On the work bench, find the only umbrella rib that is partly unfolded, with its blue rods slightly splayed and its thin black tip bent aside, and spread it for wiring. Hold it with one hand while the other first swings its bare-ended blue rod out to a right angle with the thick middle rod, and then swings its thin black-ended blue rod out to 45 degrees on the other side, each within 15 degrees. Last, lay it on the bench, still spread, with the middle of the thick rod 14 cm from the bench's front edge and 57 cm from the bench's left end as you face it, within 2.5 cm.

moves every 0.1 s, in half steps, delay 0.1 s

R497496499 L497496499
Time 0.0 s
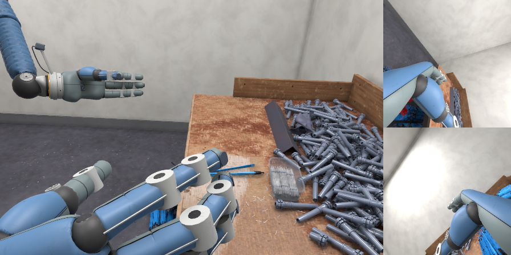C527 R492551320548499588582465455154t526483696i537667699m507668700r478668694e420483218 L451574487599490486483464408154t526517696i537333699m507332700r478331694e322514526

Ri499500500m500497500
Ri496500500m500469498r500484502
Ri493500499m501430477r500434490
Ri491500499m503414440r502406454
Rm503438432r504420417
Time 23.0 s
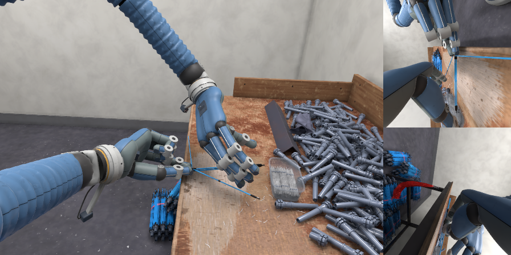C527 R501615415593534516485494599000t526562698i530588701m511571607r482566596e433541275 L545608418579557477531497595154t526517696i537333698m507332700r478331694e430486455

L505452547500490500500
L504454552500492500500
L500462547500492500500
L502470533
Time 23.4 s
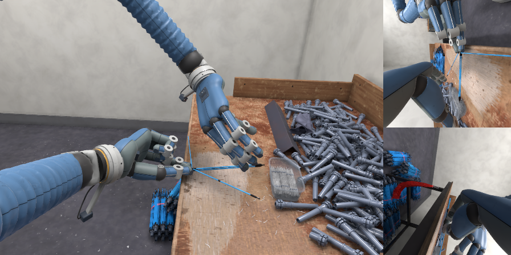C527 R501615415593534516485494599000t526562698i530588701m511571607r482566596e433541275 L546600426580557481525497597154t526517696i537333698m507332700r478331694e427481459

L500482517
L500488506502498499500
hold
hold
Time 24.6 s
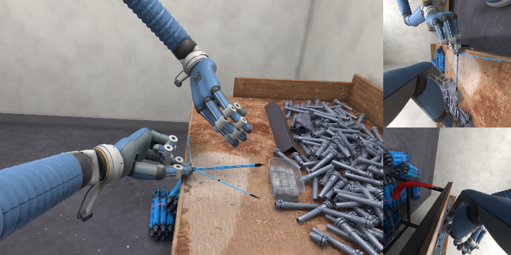C527 R501615415593534517484494599000t526562698i530588701m511571607r482566596e433541275 L541594447580557482524497597154t527517696i537333698m507332700r478331694e421478468

R490494553499496503500e497506548 L461478624500502500500
R487496563499496503500 L463474623497502499500
R488494564501496502500t501505499r500501500 L465472624497500497500
R488494558501496502500t501506498i501494498m500500499r500501499 L465472624495500498500
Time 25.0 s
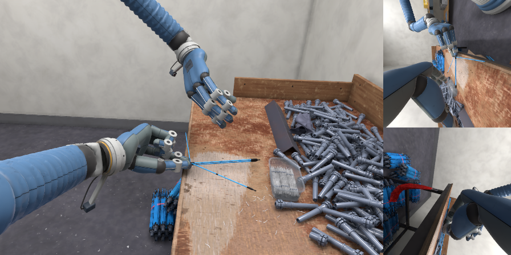C527 R500615424592535518483495598000t526562698i530588701m511571607r482566596e433541282 L534590469580557480526498596154t526517696i537333698m507332700r478331694e416480478

R490494547501496502500t501507498i501493498m500500497r500501497 L467472623497500497500
R496494534501496502500t501508498m500501496r500501496 L467470623497500497500e484570555
R499498526i501492498m500501496 L468470621497500497500e484580555
R504500518t501509498i501491497m500501497r500501498 L471472611497498497500
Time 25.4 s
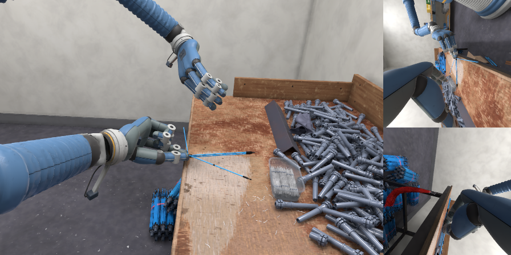C527 R499615434591537520481495598000t526563698i530588701m511572604r482568592e432540292 L528585493580555476528502596154t526517696i537333698m507332700r478331694e411490490

R509504514t501506498i501494498 L475476597499498496500
R514506510t501504499i501496499m500499501r500500501e491524516 L478480572499498496500
R515506507m500499503r500499502 L484484549
R515506507m500499504r500499503 L490488525
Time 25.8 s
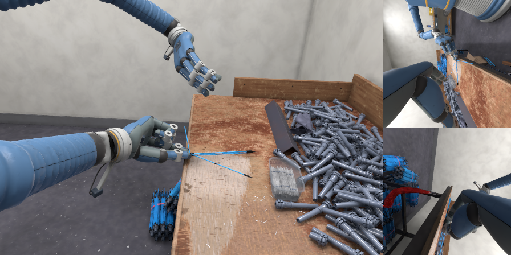C527 R500616437591537520481494598000t526563698i530588701m511572602r481568591e431542294 L524582509580554474529503596154t526517696i537333698m507332700r478331694e409497495

R514504508t501505498i501494498m500500502 L495492508
R516504509t500504498i500496498m500500501
R514506510t501505498i501495498
R514506510t500504499i500496499
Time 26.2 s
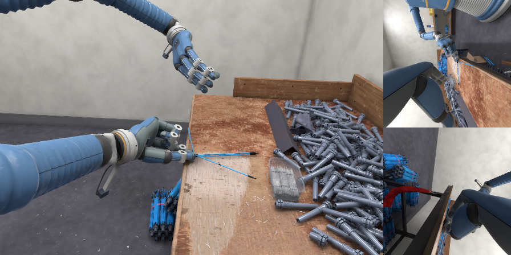C527 R503618439591537520481494598000t526562698i530588701m511571606r482567594e430544296 L523581513581553475528503596154t526517696i537333698m507332700r478331694e408500497

R513504506t501505499i501495499
R508500504t501506499i501494498
Rt501505499i501495498m500500499r500500499
Rt501504499i501496499m500499500r499500500
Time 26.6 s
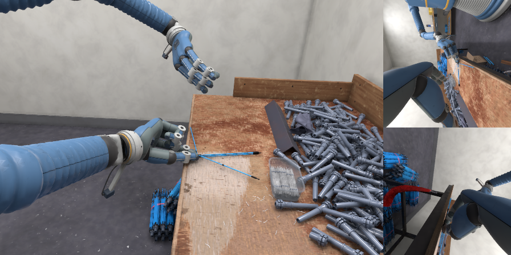C527 R506620440591537520481494598000t526563698i530588701m511571606r482567594e430546298 L523581513581553475528503596154t526517696i537333698m507332700r478331694e408499497

Rm500500501r500500501
hold
Rt500503499i500497499m500500501
Rt500501500i500499500m500500499r500500499
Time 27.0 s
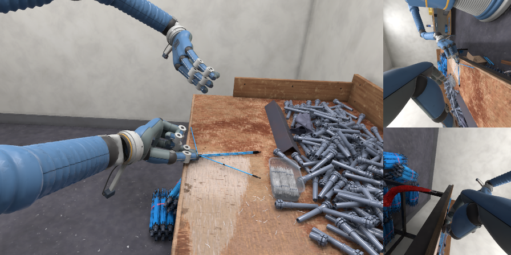C527 R506620440591537520480494598000t526562698i530588701m511571606r481567594e430546298 L523581513581553475528503596154t526517696i537333698m507332700r478331694e408499497

Rt500499500i500501500
Rt500498500i500502500
Rt500497500i500504500
Rt500496500i499505500
Rt500492500i498510499m500498505r500498506
Ri498510499m500498507r500498508
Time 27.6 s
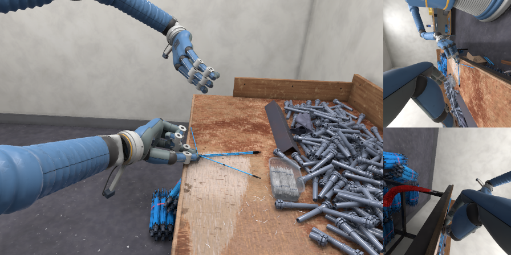C527 R506620440591537520480494598000t526558698i530592701m511571606r481567594e430546298 L523581513581553475528503596154t526517696i537333698m507332700r478331694e408499497

Ri499509499m500500505r500499509
Rt501498500i500502500m500500504r500499507
R497494497i500498501m500500504
R490482497t501499500m500500504
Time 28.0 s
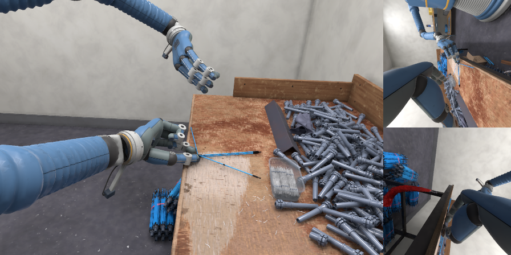C527 R506620440591537520480494598006t526553698i529600700m511569614r481565605e430546298 L523581513581553475528503596154t526517696i537333698m507332700r478331694e408499497

R481468494m500500504r500500501e503482497
R472456489501498502500m500500504e508470488
R467452480500498504500t500496500i500503499m500501503e511460485
R464448467498498507500t500488500i499512499e515444471
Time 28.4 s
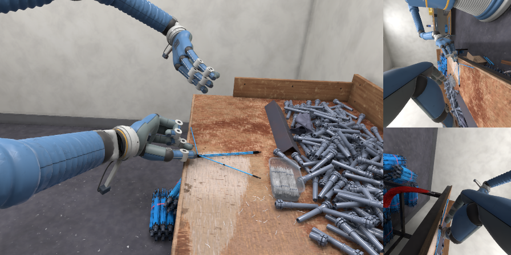C527 R503615439590537521480494598006t527552698i529598700m511569618r481565606e431543296 L523581513581553475528503596154t526517696i537333698m507332700r478331694e408499497

R457444454497496510500t500485500i498515499e516428458
R450440442496494512500i498512500e516412445
R448438436494494513500e512408442
R452440439494494513500
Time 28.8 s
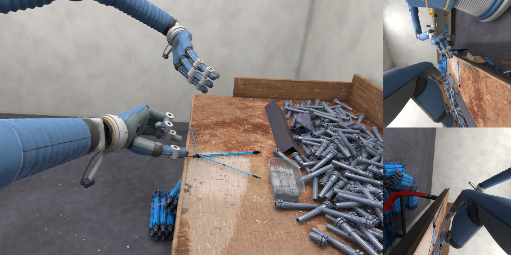C527 R495606432587542524477494597028t526537698i527612699m511570619r481565606e434531287 L523581513581553475528503596154t526517696i537333698m507332700r478331694e408499497

R457450448494496513500
R468460461495498510500
R477470472496498508500
R487484483
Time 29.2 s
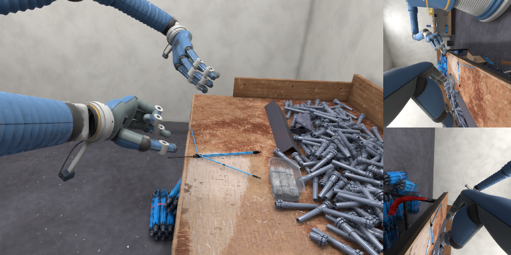C527 R488598423584549526474494596029t526537698i527613700m511570619r481565606e435516277 L523581513581553475528503596154t526517696i537333698m507332700r478331694e407500497

R495492491
hold
hold
hold
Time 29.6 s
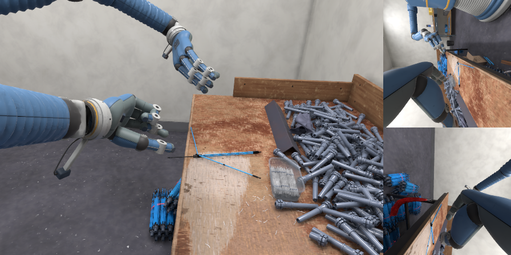C527 R487597422583550526473495596029t526537698i527613700m511570619r481565606e435513276 L523581513581553475528503596154t526517696i537333698m507332700r478331694e408500497

hold
hold
hold
hold
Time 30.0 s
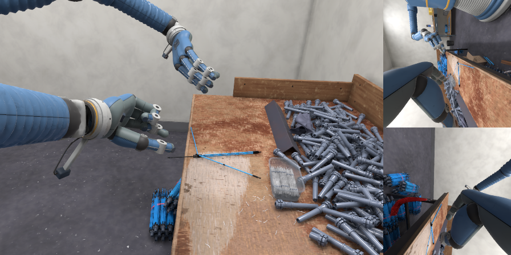C527 R487597422583550525474495596029t526537698i527613700m511570619r481565606e435512276 L523581513581553475528503596154t526517696i537333698m507332700r478331694e407500497

hold
hold
hold
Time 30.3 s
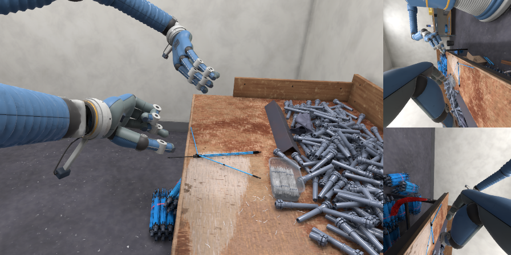C527 R487597422583550525474495596029t526537698i527613700m511570619r481565606e435512276 L523581513581553475528503596154t526517696i537333698m507332700r478331694e407500497

hold
hold
hold
hold
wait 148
done
